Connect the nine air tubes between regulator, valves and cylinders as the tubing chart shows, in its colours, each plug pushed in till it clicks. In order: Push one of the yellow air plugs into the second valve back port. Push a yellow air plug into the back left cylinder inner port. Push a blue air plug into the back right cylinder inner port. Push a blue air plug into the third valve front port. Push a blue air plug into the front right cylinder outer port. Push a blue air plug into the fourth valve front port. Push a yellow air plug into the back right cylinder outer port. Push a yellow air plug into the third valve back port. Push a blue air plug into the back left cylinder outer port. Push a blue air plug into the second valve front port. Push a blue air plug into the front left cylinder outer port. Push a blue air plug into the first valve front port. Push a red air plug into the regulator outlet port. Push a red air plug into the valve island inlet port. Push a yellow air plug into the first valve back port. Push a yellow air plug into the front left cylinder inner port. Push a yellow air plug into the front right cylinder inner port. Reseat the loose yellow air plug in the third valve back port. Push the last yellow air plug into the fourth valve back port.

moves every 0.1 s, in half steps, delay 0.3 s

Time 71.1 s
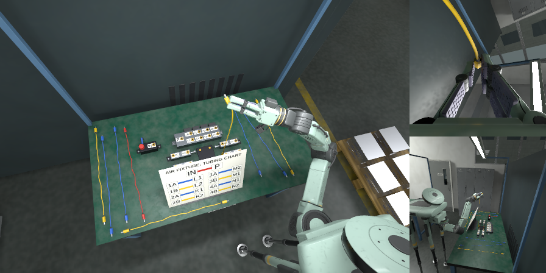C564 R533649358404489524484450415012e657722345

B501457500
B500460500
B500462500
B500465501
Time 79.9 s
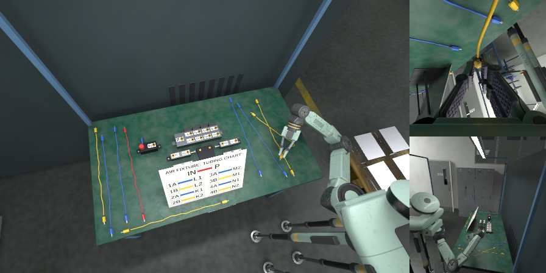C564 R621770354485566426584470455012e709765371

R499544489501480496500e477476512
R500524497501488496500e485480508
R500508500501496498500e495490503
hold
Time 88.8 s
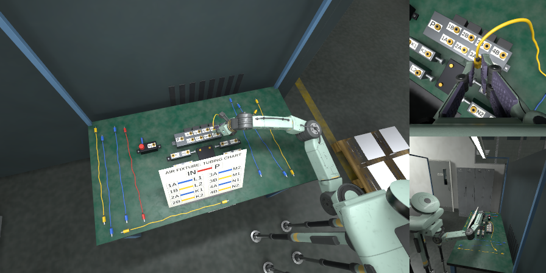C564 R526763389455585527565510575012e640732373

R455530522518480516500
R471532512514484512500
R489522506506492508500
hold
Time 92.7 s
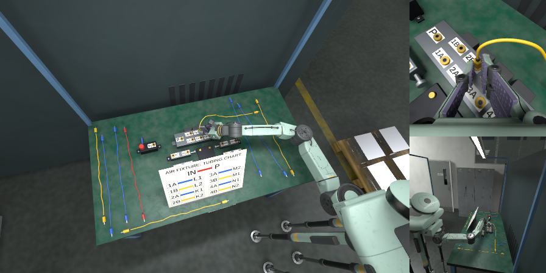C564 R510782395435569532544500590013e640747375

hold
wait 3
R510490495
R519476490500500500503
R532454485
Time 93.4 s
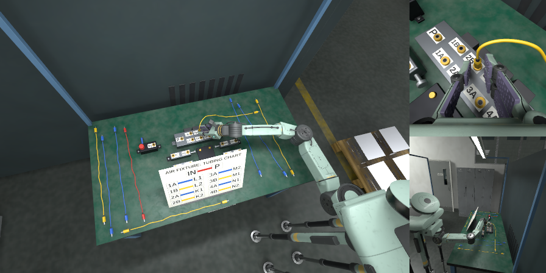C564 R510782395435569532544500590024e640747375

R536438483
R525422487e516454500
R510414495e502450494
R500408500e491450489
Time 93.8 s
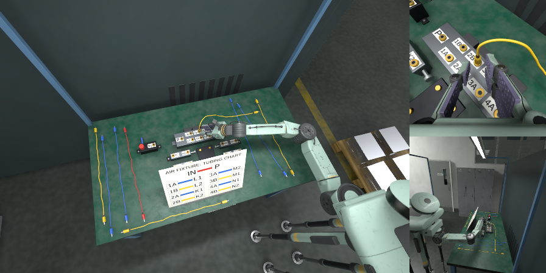C564 R516773393435569532544500590027e646743376

R500408500e489454488
R500406500e488456487
R500406500e485456484
R497406500e482456481
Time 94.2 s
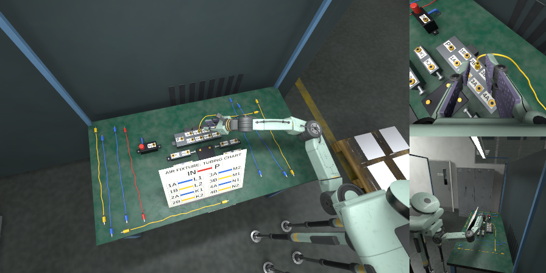C564 R517754392435569532544500590027e645733375

R500412500e485458481
R500436500e489468485
R500468500
R499490502500500500500
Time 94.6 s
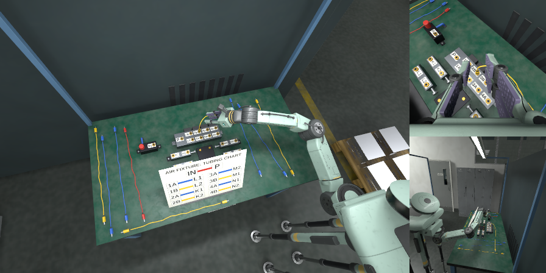C564 R517735392435569532544500590027e642724371

hold
hold
hold
hold
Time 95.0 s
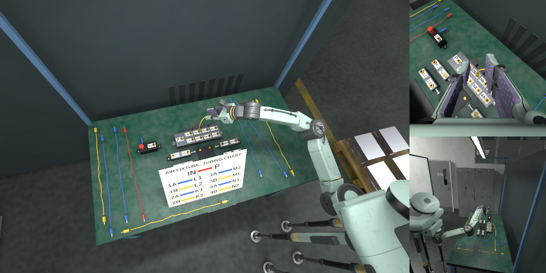C564 R517731392435569532544500590027e641721370

R502502501497502500500
R502504504494506500500
R503508505493510502500
R505512507492512501500
R506514508490516502500
R508514509487520502500
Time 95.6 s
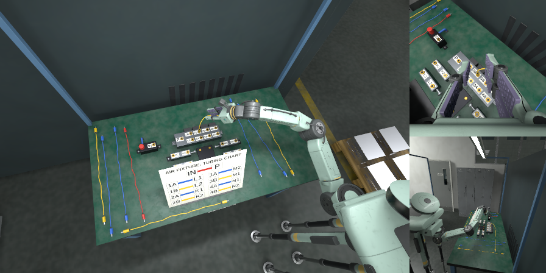C564 R518732393436570532548503588027e641722370

R509518511485522502500e503496500
R509520514482524503500e501494498
R511522515480530504500e500498500
R512524516479534506500e499504502
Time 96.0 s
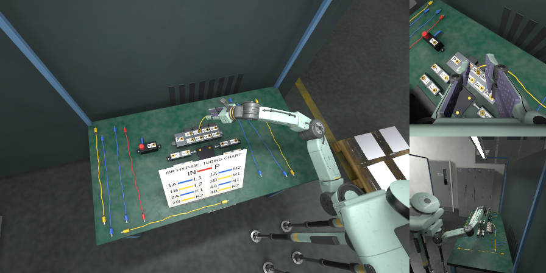C564 R519735394439572534559511580027e641722370

R514526517479536506500e503498500
R517528520478538507500
R517526520476542506500
R518530521475544507500e497502500
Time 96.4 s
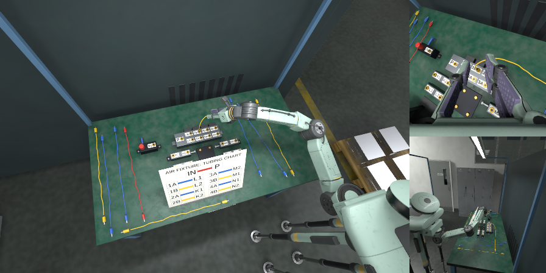C564 R522740398445575537575525561027e641722370

R521532521477548509500e500498500
R524532524477552509500e503500500
R526534525475554510500e500502500
R526534525477556512500e502502501
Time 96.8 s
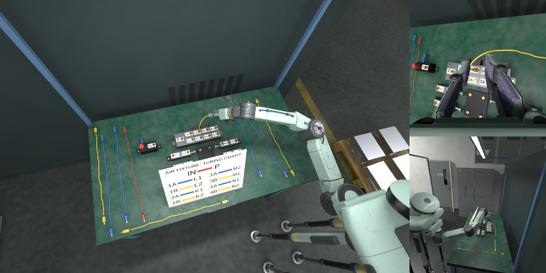C564 R526746402453579540588538530027e641722371

R529534525478560513500e502502501
R531534525477564514500
R533536526478566516500e500500500
R535536527481568515500e501498498
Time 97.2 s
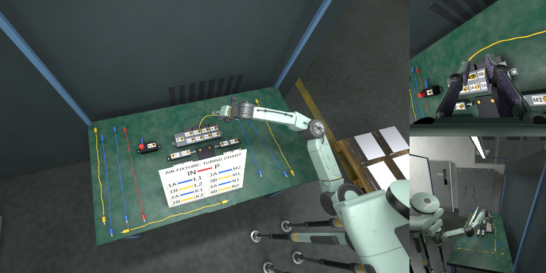C564 R531752407462582543589546492027e642723371

R537532527483572517500e501496498
R537532527484572518500e499502502
R539532528487574518500e497504500
R540534527489574519500e500504500
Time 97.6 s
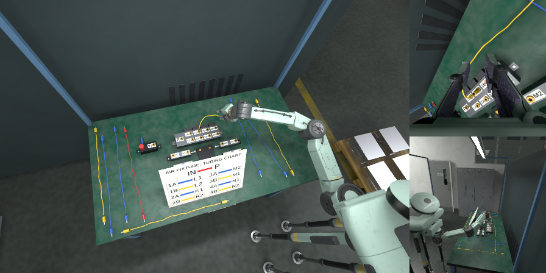C564 R539760413475585547563551441027e642723371

R541530525493574520500e502502501
R544528525494576522500e502500501
R544528525497578521500e503502500
R544528525500576521500e500502500
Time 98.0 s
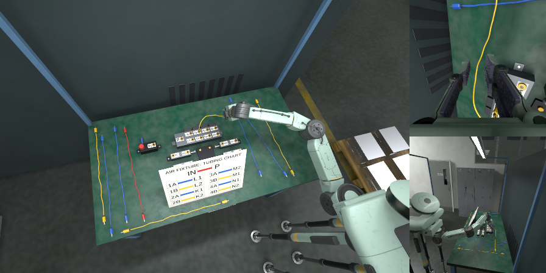C564 R547767419489586549516551415027e642724371

R547526525502578523500e499502502
R548522524506578524500e502502501
R547520522509574523500e502500501
R545520521510574522500e500502500
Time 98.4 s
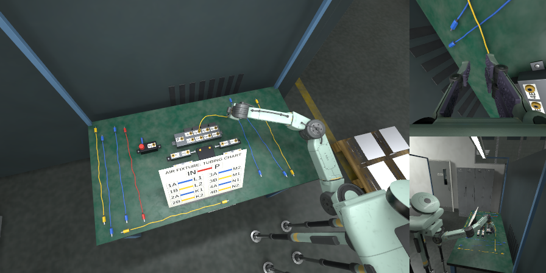C564 R556773424503586551461548422027e643724372

R547518522512574523500e499504502
R545518521514572523500e502504501
R547516519518570521500e502502501
R544514517520566520500e500502500
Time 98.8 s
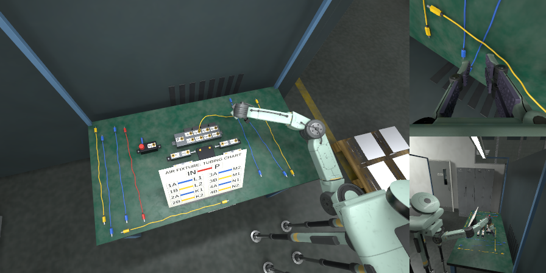C564 R566777429516584552420542457027e643725372

R542512515520564520500e503504500
R542510515521562521500e502502501
R542510515523560520500e502502501
R541508514524558518500e503502500
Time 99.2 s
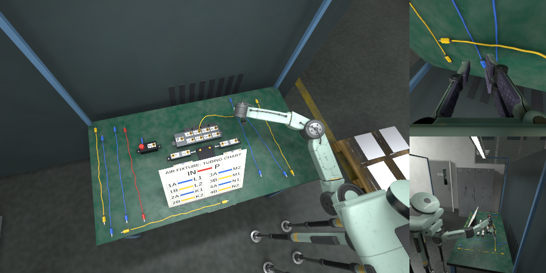C564 R575780432529580552405531506027e643725372

R539508513524554518500e502502501
R536506510525550517500e502500501
R535504509524548515500e500500500
R532504509524544515500e502502501
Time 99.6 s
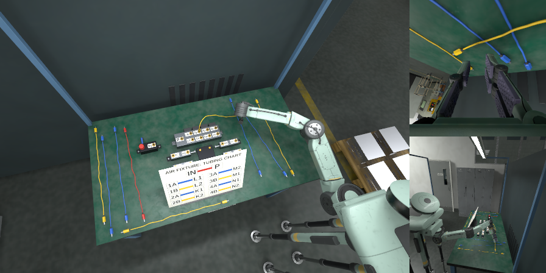C564 R584782435540576551413513548027e644726372

R532504509525542514500e502502501
R529502509524538513500e500500500
R526500507522534511500
R524500505521530510500
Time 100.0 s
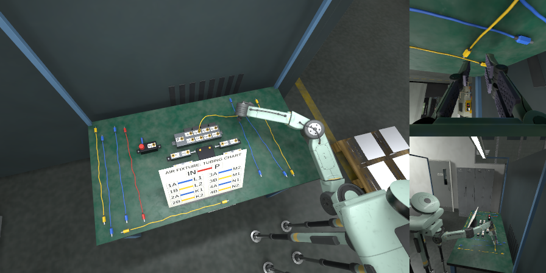C564 R590783437547573550431496572027e644726373

R522502506519528509500
R519502506516526509500e498500499
R516502503515520507500e498494499
R511500502512516505500
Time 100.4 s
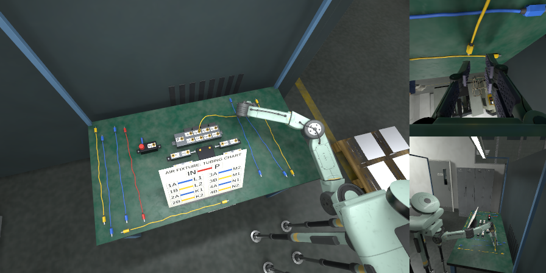C564 R596783439554568549453476585027e645727373

R511500502510514504500
R509500502507512504500
R507500501507508504500
R504500501504506501500
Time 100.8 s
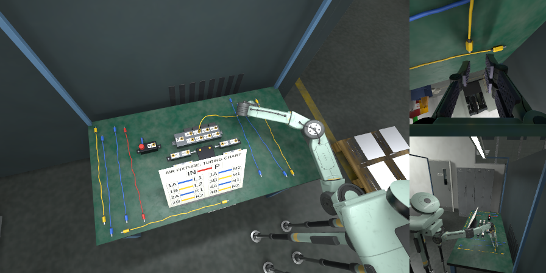C564 R599783439558567548466467588027e644726373

hold
R500500500500500500500
hold
hold
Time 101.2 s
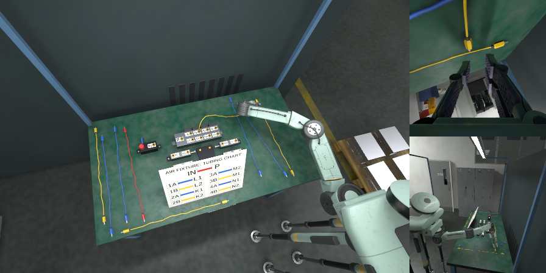C564 R600783440559566547470463588027e644727373

R497526497502500501500
R495550496
R498554496e499522504
R500534500e499512502
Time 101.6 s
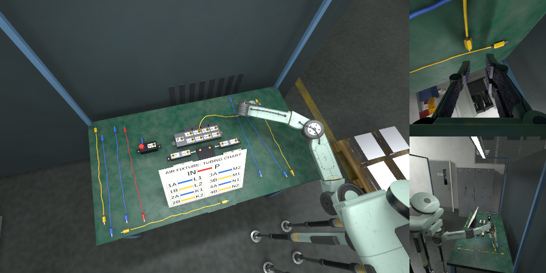C564 R600784439558566548470463588027e645727373

R500520500e497506500
R500518500
hold
hold
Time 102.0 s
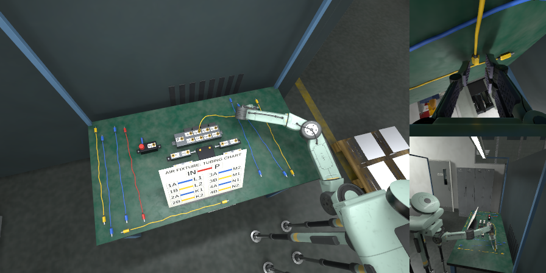C564 R600793439558566548470463588027e644731374

R499510502499500502473
hold
R499510502500498503500
hold
